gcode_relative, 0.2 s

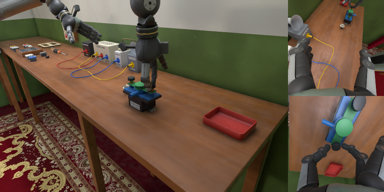R 524 -149 103, 9 6 -99, 80 60 10, 29, tips 0 -24 145, 23 104 128, 0 23 147, -23 104 128. L 485 319 190, 24 -77 -59, -93 -37 9, 126, tips 0 76 145, 23 -74 147, 0 -74 147, -23 -74 147. Base. Camera 198 -604 335, 49 75 -44, 82 -56 -5

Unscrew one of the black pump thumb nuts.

T1 G91 G1 X-0.5 Y0.8 Z-1.4 A-0.3 B-0.1 C-11.0 S20.5
T1 M100 (thumb) 0.0 1.5 0.0
T1 M100 (middle) 0.0 -1.7 0.0
